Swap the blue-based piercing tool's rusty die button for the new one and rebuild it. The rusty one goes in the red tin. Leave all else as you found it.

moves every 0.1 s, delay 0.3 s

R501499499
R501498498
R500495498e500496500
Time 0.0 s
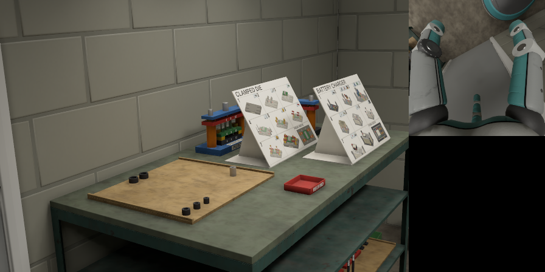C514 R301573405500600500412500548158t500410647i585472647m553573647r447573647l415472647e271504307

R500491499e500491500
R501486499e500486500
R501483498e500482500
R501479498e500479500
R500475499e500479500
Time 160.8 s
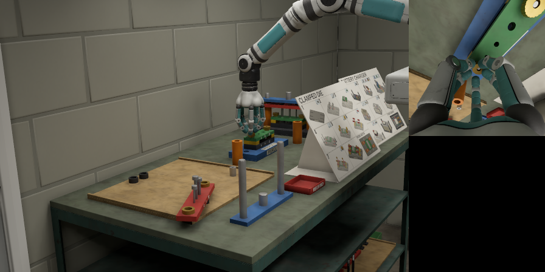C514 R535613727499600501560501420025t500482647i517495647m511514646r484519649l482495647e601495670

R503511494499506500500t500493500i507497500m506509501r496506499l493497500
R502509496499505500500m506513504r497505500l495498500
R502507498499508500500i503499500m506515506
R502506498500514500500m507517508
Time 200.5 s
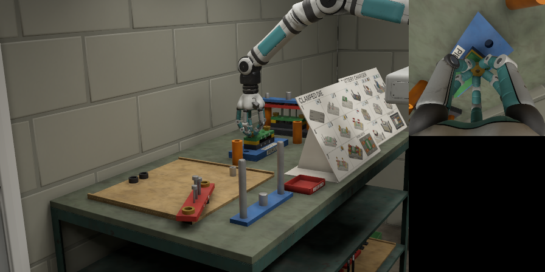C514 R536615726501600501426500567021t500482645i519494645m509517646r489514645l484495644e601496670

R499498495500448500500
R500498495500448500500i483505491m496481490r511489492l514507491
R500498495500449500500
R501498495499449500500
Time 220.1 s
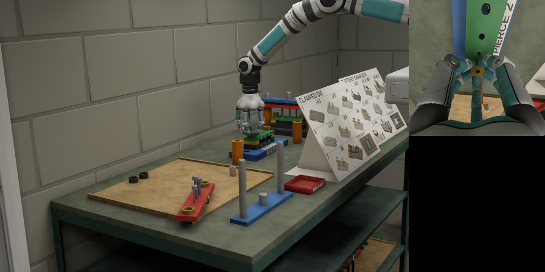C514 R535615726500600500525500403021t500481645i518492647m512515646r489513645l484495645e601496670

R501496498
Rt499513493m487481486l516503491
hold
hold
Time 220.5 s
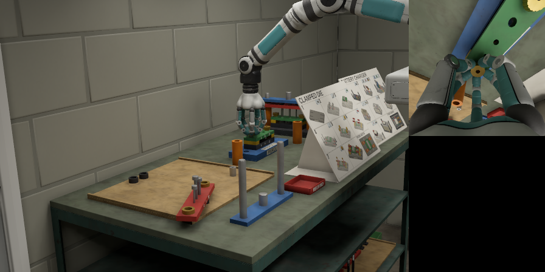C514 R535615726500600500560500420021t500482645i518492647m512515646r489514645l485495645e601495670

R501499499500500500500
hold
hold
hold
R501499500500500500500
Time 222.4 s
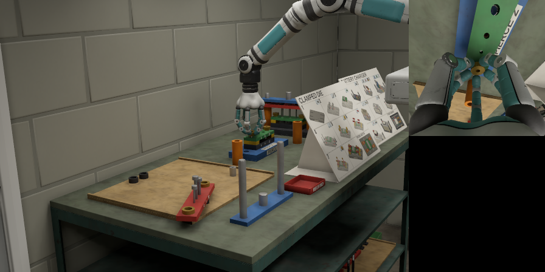C514 R535614725500600500522500402028t500478645i522492647m513518646r487516644l481494644e601495670

R501499500500551500500t500499501r499503501l497499501
R501499500500551500500
R502500500500551500500m501501500r499502501l498500501
R502500500500550500500l499500501
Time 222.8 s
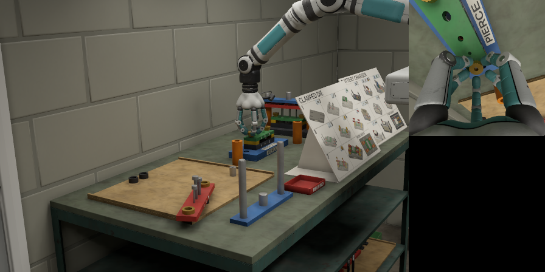C514 R535614725500600500448500414033t500475646i525492646m515521646r486518645l478492645e601495670

R502499500500550500500r500501501
R501499500500551500500t500499500
R501499500500553500500
R501500499500553500500
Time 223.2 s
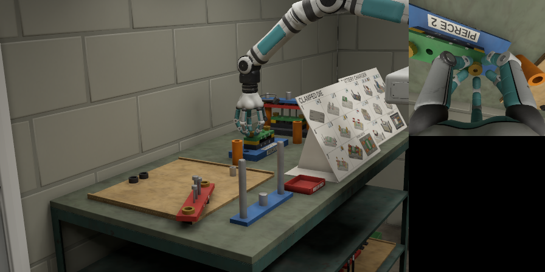C514 R535614725501600500404501474036t500475646i526492646m515522646r484521646l475492646e600495670

R501500499500553500500
R502499500500553500500
R502499500500554500500
R501499500500554500500
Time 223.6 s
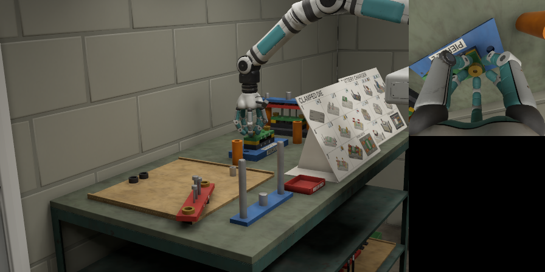C514 R535615725501600500414501550037t500474646i526492646m516522646r484521647l475492647e600496670

R501500500500553500500
R501500500500553500500
R502499500501553501500
R502499500501553501500
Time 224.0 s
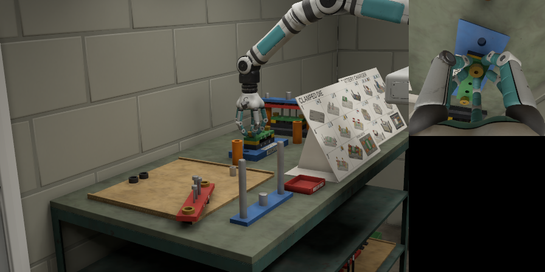C514 R535615725501600499477501597037t500474646i526492646m516522646r484521647l475492647e600496670

R501499500500553500500
R501499500499554500500
R501499500500554500500
R502499500500553500500
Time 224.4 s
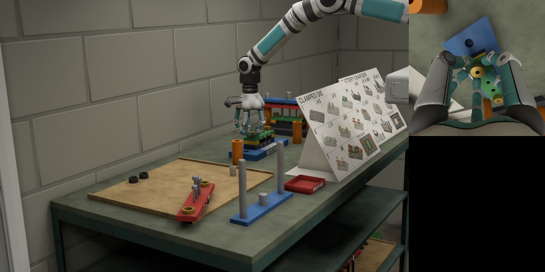C514 R535615725500600500554500584037t500474646i526492646m516522646r484521647l475492647e601496670

R501499499500553500500
R501499499500553500500
R501500500500551500500
R502500500500541500500
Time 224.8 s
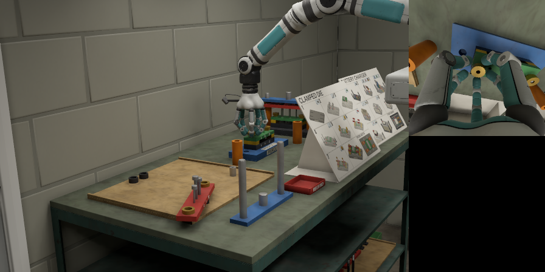C514 R535615725500600499598500519037t500474646i526492646m516522646r484521647l475492647e601496670

R502499500500521500500
R501499500501506500500
R501499500
hold
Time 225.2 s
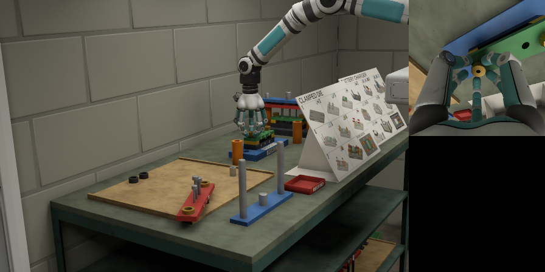C514 R535615725500600499589500455037t500474646i526492646m516522646r484521647l475492647e601496670

R501498500500499500500t500502500i498501500m499498500r502497500l503501500
R502498500500497500500t500504500i496501500m498497500r503496500l505501500
R502499501500495500500r503496500l505502500
R502499502500495501500t500504500i496501500m498497500r503496500l505502500
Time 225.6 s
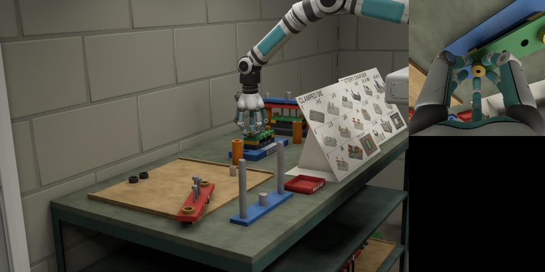C514 R535615725500600500588500453037t500474646i526492646m516522646r485521647l475492647e601496670

R502498501500493501500t500504500i496501500m498497500r503497500
R502498500500489500500t500504500i496501500m498497500l503501500
R501499500500479500500i496501500m498497500r501499499
R501499500500464500500t500503498i495502497m497496497r504494496l506502496
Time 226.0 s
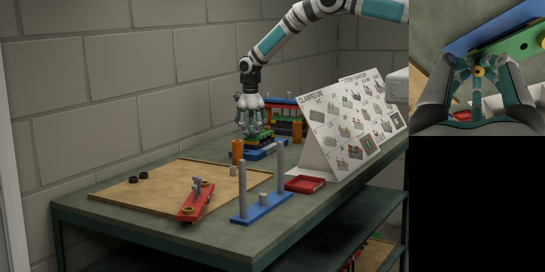C514 R535615726499600500592501460028t500478646i521493646m513519646r488517647l481494647e601496671

R501499500500454500500t500508495i489504493m493490493r509488492l513504492
R501499500500450500500t500512493i482505489m490484489r513483488l519508488
R501498500500449500500t500508496i486501493m493488493r511488492l514510492
R501498500500449500500t500508496i484497492m495487493r515490491l513514491
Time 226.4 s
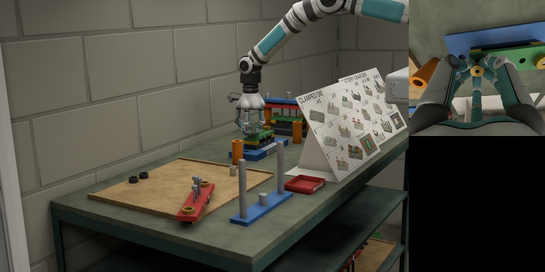C514 R535615726500600500600500500024t500481646i519495646m511518646r488515646l483493646e601496671

R502497500500449500500t500510495i481493491m497483492r519491490l513517490
R501497501500449501500t500511494i478495489m498480490r521493489l514515489
R500497502500449501500i476495488m500478490r522496490l512516490
R500497503501449501500i476492488m504476490r524499491l510518490
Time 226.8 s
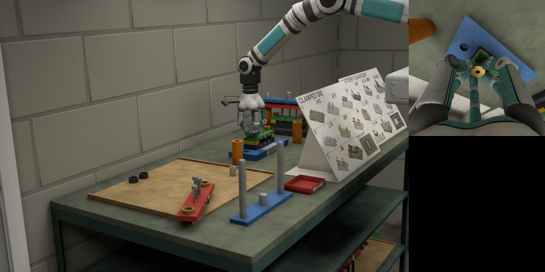C514 R536615725500600499573500569021t500483645i520499645m506519645r485508645l486492645e601496671

R499496502501458501500i474488488m508474491r525502492l509520491
R497495501501477500500t499512493i473487487m511478493r521501493l511515491
R496494500t499513492i472492486m512479494r518502494l516503490
R496494499t499513493m512480494r517500494
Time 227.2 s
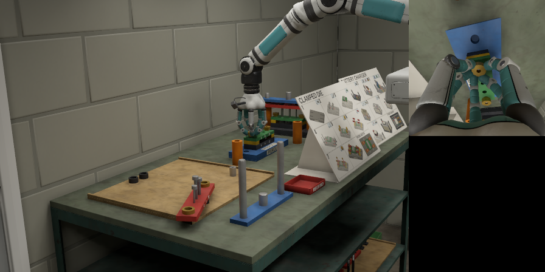C514 R537615726500600499508501600017t500482645i523503646m499518642r488506643l487495644e601496671

Rt499515492m506482493r510494494l515496492
R498496497i476506486m500484493r502492497l512491495
Ri477509485m497485492r498492498l511489495
Ri477511485r497492498l512488495
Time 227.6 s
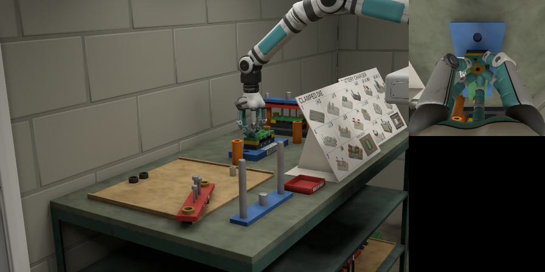C514 R536614727501600500496500600020t500479646i520487647m512513644r501515643l489505642e601495671

hold
R501499499500500500500t500516491i477511485r498491497l514487494
hold
Ri476512485m498486493r498492498l514487494
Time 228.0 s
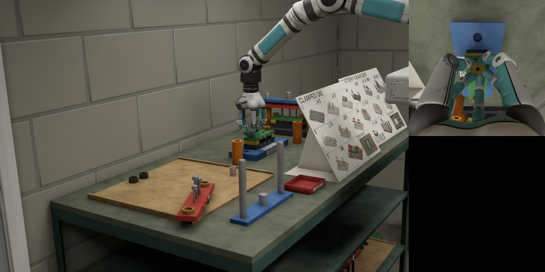C514 R536614727501600500496500600019t500479646i521488647m512513644r498514644l488503642e601495671

hold
R501499499500500500500r497492498l515487494
hold
Ri476512484m499487494l515488493
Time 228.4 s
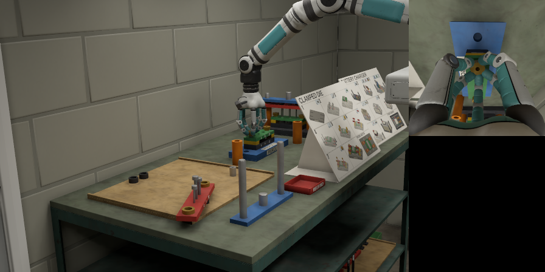C514 R536614727501600501495499600019t500479647i521489647m511513644r496513644l487501643e601495671

hold
R501499500
hold
Rt501517490r501495498l516490492
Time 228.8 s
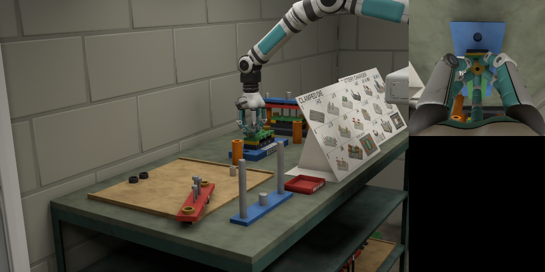C514 R536614727501600501495499600018t500479647i521490647m510513644r493511645l487500644e601495671

hold
Rt501515492i479510487m499489495r500496498l514493493
Rt500506497i491504495m500495498r500498499l506498497
Rt500499500i500499500m501500500r500499500l501500500
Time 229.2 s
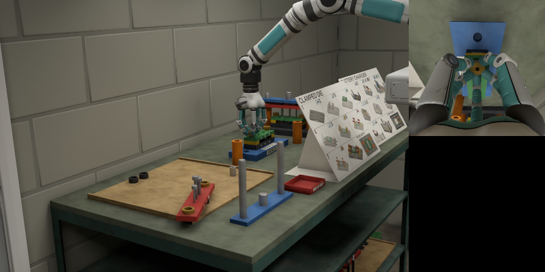C514 R536614727501600501495499600019t500479646i521491647m510514644r492511645l486498644e601495671

Ri501500500m501500500r500500499l500499500
Rt500499500m501500500r499500500l499499500
Ri500500499m501500500r499501500
Rt500498500i501500500m502501500r498502500l498499500
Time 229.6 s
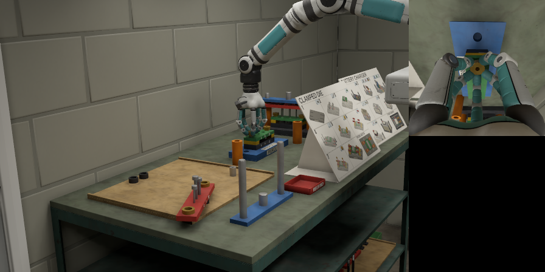C514 R536614727501600501495499600021t500477647i523490647m510515644r492512646l485499644e601496671

Rt500496500i504499500m504503500r498503500l496498500
Ri504499500m503503500r498503500
Rt500499499i502500499r498503500l496498500
Ri499501499m501502501r496506501l495497501
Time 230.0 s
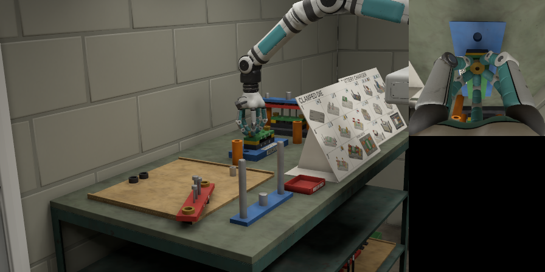C514 R536614727501600501495499600025t500475647i524490647m511516645r491513645l483498644e601495671

Rt500501500i499502500m501502502l495496502
Ri499502500m501502502r497504501
Rm501502501r498502501
Rl499499501
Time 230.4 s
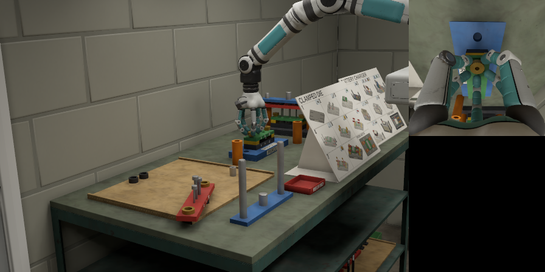C514 R536614727501600501495499600032t500473646i526490647m514519645r487518646l478495645e601495671

R500499498r499501500
R499499497499501501500l499499500
R499499497
R500500499
R501501500
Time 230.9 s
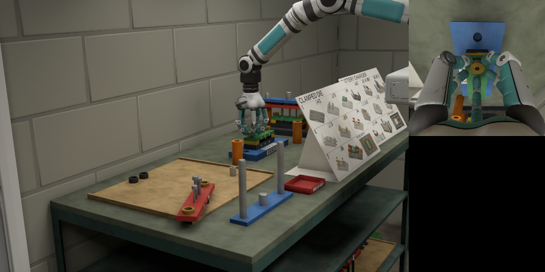C514 R536614727501600501495499600036t500474647i526491647m515521647r485521647l475493647e601495671

R501501500
hold
hold
R502500500500498500500t500502500i499501500m499499500
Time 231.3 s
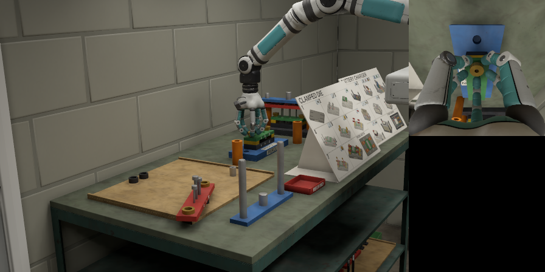C514 R536615726500600500496500600037t500474647i526491647m515521647r485521646l475492646e601496671

R502501500500496500500t500505500i496502500m497496500r502497500l504501500
R501501500500496501500t500506500i495502500
R501500500500495501500t500506500i495502500m497496500r503497500l504501500
R501499500500490500500i495502500m497496500r503496500l504501500
